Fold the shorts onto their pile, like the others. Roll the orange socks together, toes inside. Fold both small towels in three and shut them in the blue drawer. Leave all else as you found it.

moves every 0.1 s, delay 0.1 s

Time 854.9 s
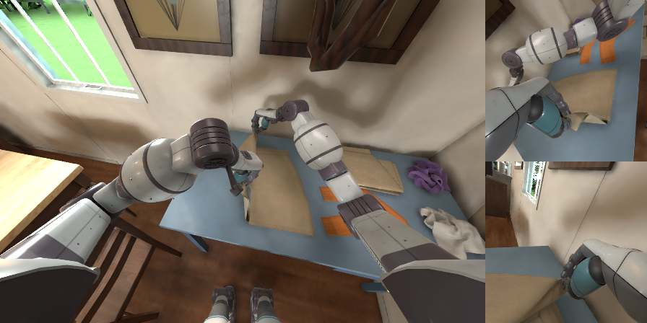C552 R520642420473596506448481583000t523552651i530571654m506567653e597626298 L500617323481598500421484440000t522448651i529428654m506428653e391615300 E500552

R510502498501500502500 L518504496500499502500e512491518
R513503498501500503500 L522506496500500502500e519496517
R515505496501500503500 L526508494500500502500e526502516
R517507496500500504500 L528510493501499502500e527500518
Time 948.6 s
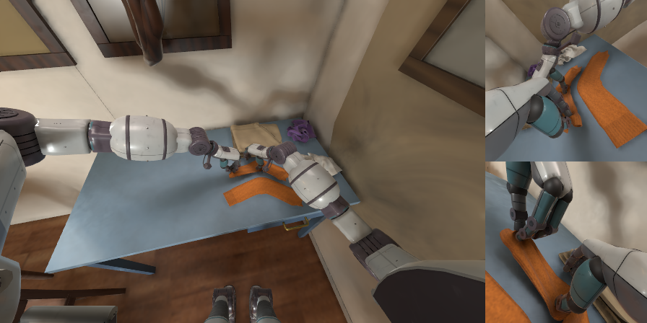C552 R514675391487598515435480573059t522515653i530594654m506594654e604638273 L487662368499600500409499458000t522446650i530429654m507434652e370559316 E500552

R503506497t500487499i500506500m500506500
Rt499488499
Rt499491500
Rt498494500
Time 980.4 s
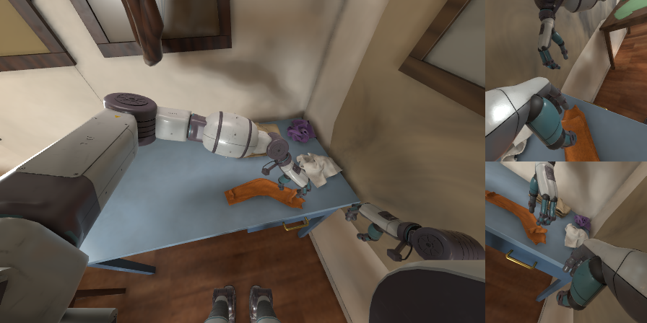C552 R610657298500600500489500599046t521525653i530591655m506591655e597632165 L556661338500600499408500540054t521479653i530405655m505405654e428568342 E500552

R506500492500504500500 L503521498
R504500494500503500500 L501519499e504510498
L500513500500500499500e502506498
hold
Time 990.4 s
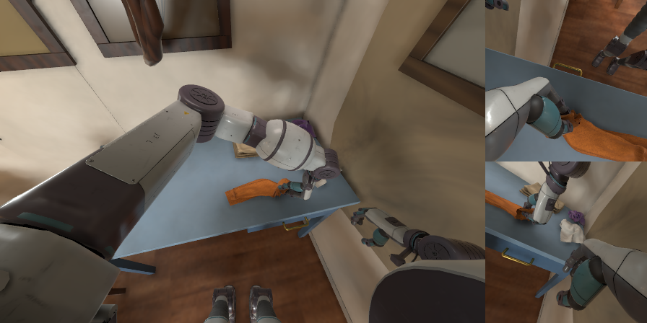C552 R612657295500600500497500600046t521525653i530591655m506591655e593631162 L549667342432565535442424529001t521458654i530437655m506436654e472563343 E500552

L502510499498500496500e488521497
L505512497498500495500e489526494
L509513495498500495500e491531492
L512510494e496532490
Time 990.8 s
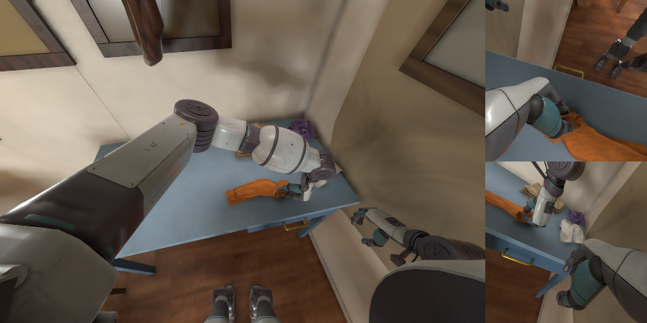C552 R613657295500600500497500600046t521525653i530591655m506591655e594631162 L550671342436569533439428531001t521458654i530437655m506436654e467572341 E500552

L514505493499500498500e502530489
L514502492e505527489
L514501492e507524489
L512501493e507521490
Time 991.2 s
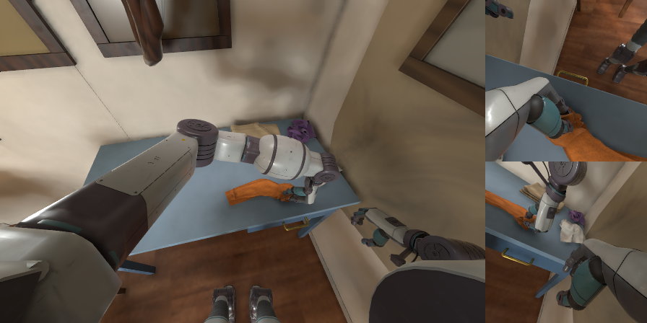C552 R612657295500600500497500600046t521525653i530591655m506591655e593631162 L556674338438572531436431533001t521458654i530437655m506436654e467584337 E500552

L509501496e506515492
L505500498e504507495
Le502503498
hold
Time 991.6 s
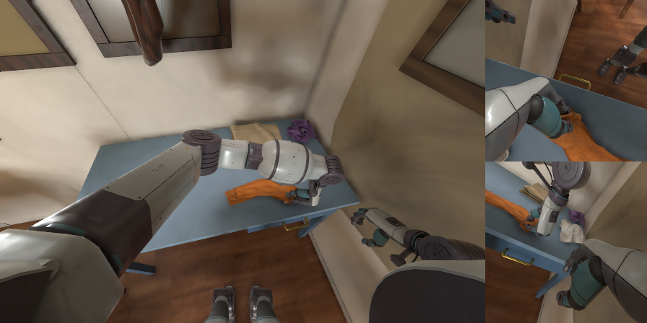C552 R612657295500600500497500600046t521525653i530591655m506591655e593631162 L559674337438572531436431533001t521458654i530437655m506436654e469591334 E500552

hold
hold
hold
L499500500499500498500e495505498
L499500500498500496500e489511496
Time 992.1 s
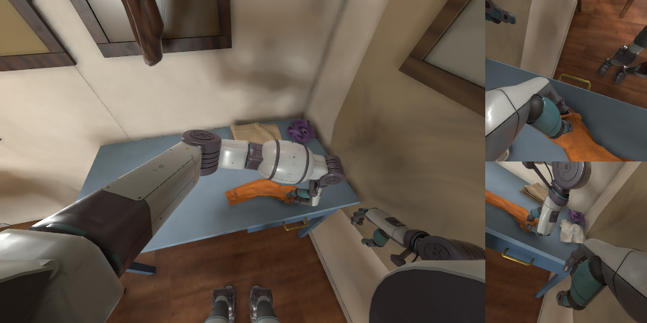C552 R613657295500600500497500600046t521525653i530591655m506591655e594631162 L559674337438572532436431533001t521458654i530437655m506436654e469591334 E500552

R500500500 L498499501497500494500e481519493
L498499501495500492500e477525491
L496499502494500490500
L497499502494500488500
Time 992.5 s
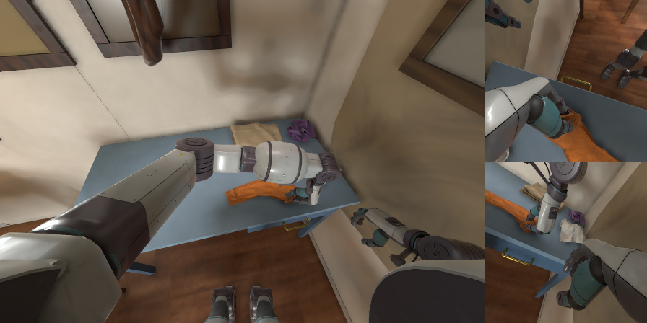C552 R613657295500600500497500600046t521525653i530591655m506591655e593631162 L559674337444578528431437536001t521458654i530437655m506436654e463597331 E500552

L496498503495500488500
L496499502494500488500
L496499502494500488500
L496499502493500487500
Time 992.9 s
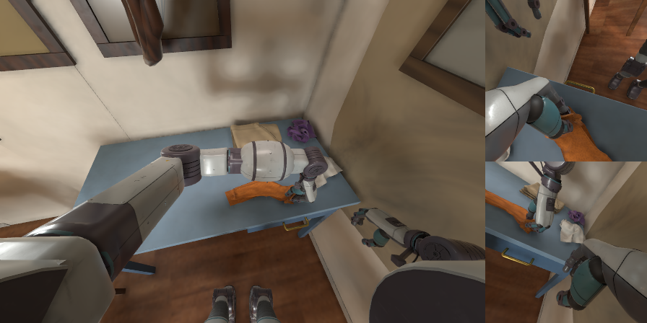C552 R613657295500600500497500600046t521525653i530591655m506591655e594631162 L558673338458588522422452540001t521458654i530437655m506436655e452602329 E500552

L495500502493500488500
L495499503493500488500
L496500502494500488500
L495500503494500487500
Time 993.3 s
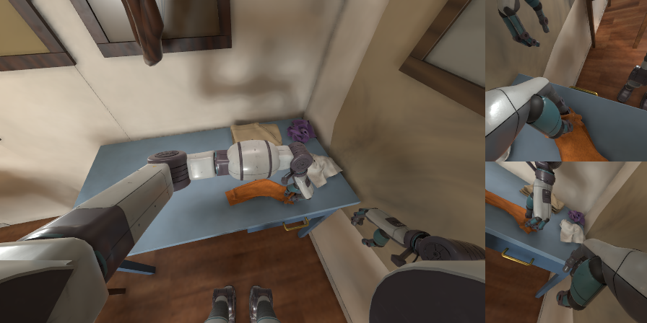C552 R613657295500600500497500600046t521525653i530591655m506591655e594631162 L557673338473595513415470544001t521457654i530437655m506436655e442606326 E500552

L495500502494500487500
L494500502493500488500
L494500503493500488500e482518482
L494500503493500488500e484519480
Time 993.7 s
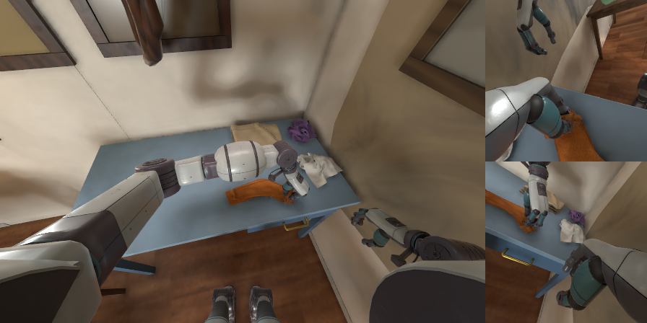C552 R613657295500600500497500600046t521525653i530591655m506591655e594631162 L556673338490599505412489546001t521457654i530436655m506436655e432611322 E500552

L494501502494500488500
L495500503494500488500
L494501503494500488500
L494501503493500487500
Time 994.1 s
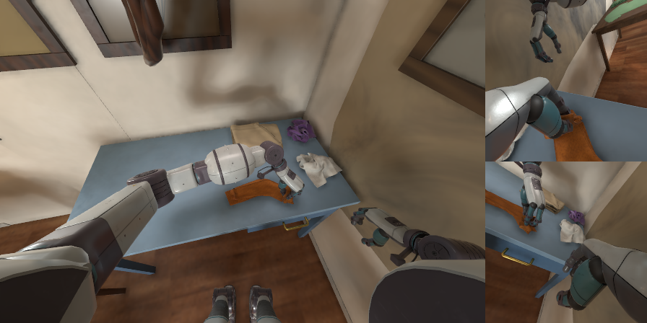C552 R613657295500600500497500600046t521525653i530591655m506591655e593631162 L554673340507600496411508546001t521457654i530436655m506436655e426618315 E500552

L494501503493500488500
L494501503493500488500
L495500502494500488500
L495501503494500488500
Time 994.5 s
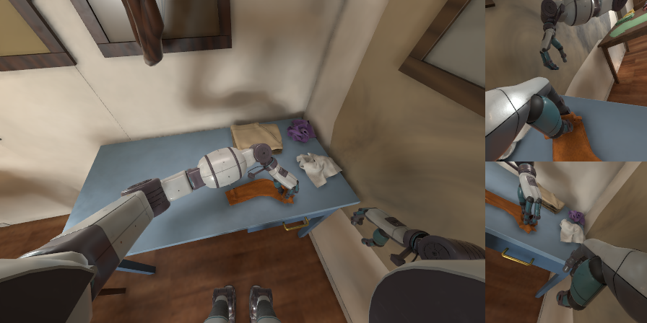C552 R613657295500600500497500600046t521525653i530591655m506591655e594631162 L553673341524596487415527544001t521457654i530436655m506436655e422623309 E500552

L495502503494500488500
L495501503493500487500
L494502502493500488500
L494502502493500488500
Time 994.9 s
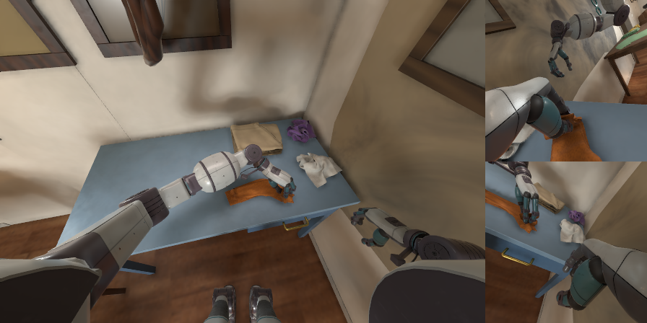C552 R613657295500600500497500600046t521525653i530591655m506591655e593631162 L552673341538590480420543542000t521457654i530436655m506436655e421628303 E500552

L495501502494500488500
L495501503494500488500
L496502502494500489500
L496502502495500490500
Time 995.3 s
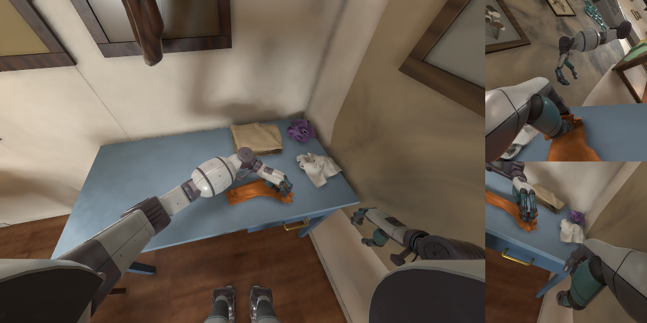C552 R613657295500600500497500600046t521525653i530591655m506591655e594631162 L550673342554579472430561536000t521457654i530436655m506436655e422633297 E500552

L497502501496500492500e504506494
L498501502497500494500
hold
L500500500
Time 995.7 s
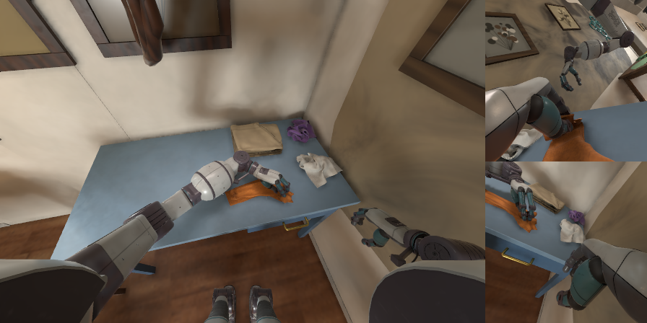C552 R613657295500600500497500600046t521525653i530591655m506591655e594631162 L549673343563570467438571532000t521457654i530436655m506436655e425636294 E500552

hold
hold
hold
L501499500t502481494i499513495m500504497
L502498499t502486496i499507497m500502498
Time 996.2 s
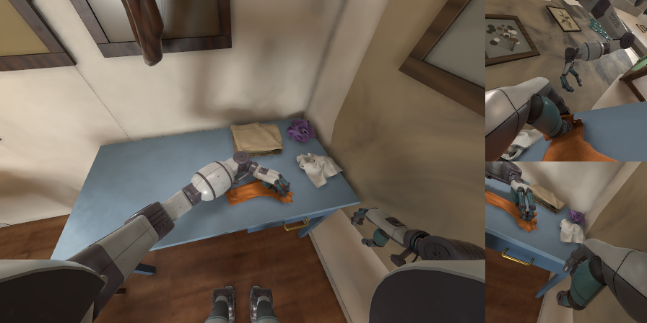C552 R613657295500600500497500600046t521525653i530591655m506591655e594631162 L549673342564570467438572532000t521457654i530436655m506436655e425636294 E500552

L502498499t501495498i500496499m500496499
L502498499t501502499i500490500m500491500
L502498499t501507500i500486500m500487500
L502497499t501512500i500483499m500485500
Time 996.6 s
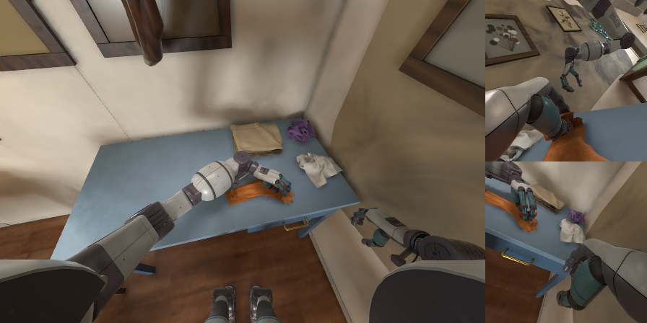C552 R613657295500600500497500600046t521525653i530591655m506591655e594631162 L549672342564570467438572532004t521455653i530431655m506431654e425636294 E500552

L502498499t500509500i500491499m500491500
L502498499t500504500i500497499m500497500
L502498499i500502500
L501498499
